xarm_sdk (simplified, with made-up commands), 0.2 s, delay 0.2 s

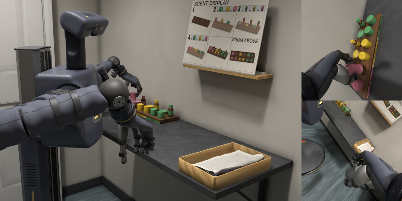R 304 -323 973, 0 0 -100, 39 92 0, 62, tips 15 9 125, 21 85 125, 4 85 126, -13 86 122, -27 88 109. L 152 722 908, -1 31 -95, -100 -1 0, 32, tips 16 -25 124, 24 -72 126, 6 -71 125, -10 -43 56, -22 -42 51. Base. Camera 436 -1190 1342, -9 97 -24, 100 9 1
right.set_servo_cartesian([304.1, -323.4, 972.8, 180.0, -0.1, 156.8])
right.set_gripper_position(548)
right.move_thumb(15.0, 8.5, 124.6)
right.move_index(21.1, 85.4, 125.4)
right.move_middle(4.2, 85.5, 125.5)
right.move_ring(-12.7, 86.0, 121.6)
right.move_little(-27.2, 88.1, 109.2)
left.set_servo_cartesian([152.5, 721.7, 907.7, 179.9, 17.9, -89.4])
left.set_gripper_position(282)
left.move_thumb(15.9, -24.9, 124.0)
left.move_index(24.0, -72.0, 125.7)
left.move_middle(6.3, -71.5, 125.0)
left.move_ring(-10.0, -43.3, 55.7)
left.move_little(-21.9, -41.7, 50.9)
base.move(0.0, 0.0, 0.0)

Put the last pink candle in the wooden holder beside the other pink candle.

right.set_servo_cartesian([304.0, -323.5, 972.8, 179.9, -0.1, 156.9])
right.set_gripper_position(551)
right.move_thumb(15.1, 8.8, 124.6)
right.move_index(21.1, 85.6, 125.4)
right.move_middle(4.2, 85.6, 125.6)
right.move_ring(-12.6, 86.2, 121.7)
right.move_little(-27.1, 88.0, 109.2)
left.set_servo_cartesian([152.7, 730.9, 895.0, 179.9, 20.9, -85.0])
left.set_gripper_position(153)
left.move_thumb(16.9, -36.9, 121.0)
left.move_index(23.3, -66.1, 124.8)
left.move_middle(6.1, -65.3, 122.6)
left.move_ring(-10.1, -43.6, 55.6)
left.move_little(-21.2, -40.8, 51.7)
